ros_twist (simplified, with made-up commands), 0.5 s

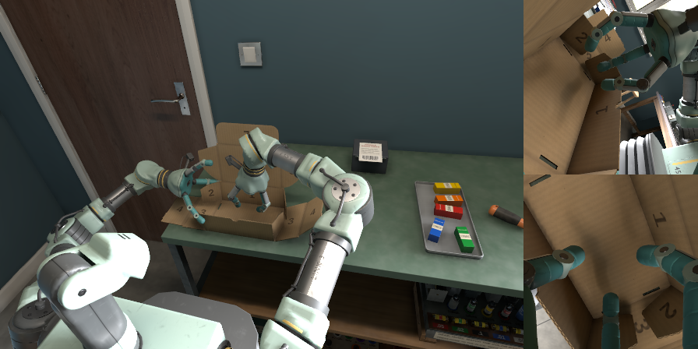R 565 -12 905, 16 24 -96, 60 -79 -10, 57, tips 0 -36 146, 31 18 147, -33 19 147. L 567 99 933, 0 -99 -10, 0 -10 99, 142, tips 0 98 135, 89 -50 134, -90 -51 134. Base. Camera -129 -316 1580, 74 27 -61, 28 -96 -9

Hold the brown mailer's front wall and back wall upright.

right_twist: {linear: {x: -0.003, y: -0.073, z: 0.049}, angular: {x: -0.32, y: -0.03, z: -0.63}}
right_gripper: {position: 0.056}
right_thumb: {thumb_x: 0.000, thumb_y: 0.000, thumb_z: 0.000}
right_index: {index_x: 0.000, index_y: 0.000, index_z: 0.000}
right_middle: {middle_x: 0.000, middle_y: 0.000, middle_z: 0.000}
left_twist: {linear: {x: 0.000, y: 0.000, z: 0.000}, angular: {x: 0.00, y: 0.00, z: 0.00}}
left_gripper: {position: 0.142}
left_thumb: {thumb_x: 0.000, thumb_y: 0.000, thumb_z: 0.000}
left_index: {index_x: 0.000, index_y: 0.000, index_z: 0.000}
left_middle: {middle_x: 0.000, middle_y: 0.000, middle_z: 0.000}
cmd_vel: {linear: {x: 0.000, y: 0.000}, angular: {z: 0.000}}
